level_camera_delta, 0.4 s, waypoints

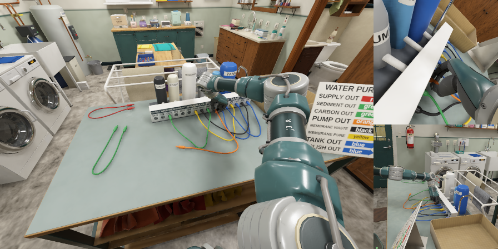R 168 483 634, -5 100 3, 95 4 31, 8, tips 16 36 123, 24 60 125, 6 59 124, -10 43 55, -22 42 51. Base. Head -36 43. Camera 1381, 0 68 73, 100 0 0

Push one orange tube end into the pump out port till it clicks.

R498500506500500500492t501515495i499492497m500491496r500500500l500500500 B500500500
